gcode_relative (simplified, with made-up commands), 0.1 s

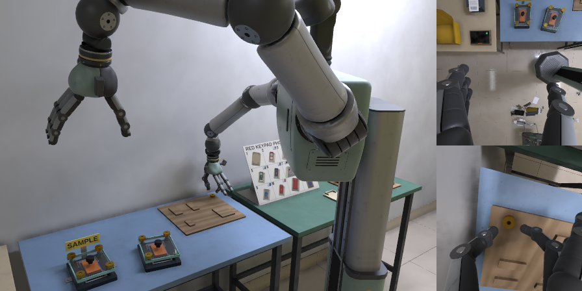R 334 -713 837, -1 0 -100, -77 64 1, 37, tips 0 -28 145, 23 102 129, 0 26 146, -23 99 133. L 591 257 1387, 20 -17 -97, -87 -49 -9, 126, tips 0 76 145, 23 -74 147, 0 -74 147, -23 -74 147. Base. Camera 337 1012 1588, -2 -96 -29, -100 1 1

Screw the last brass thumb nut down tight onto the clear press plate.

T1 G91 G1 X-0.1 Y-1.2 Z-7.2 A0.0 B0.0 C0.0 S37.0
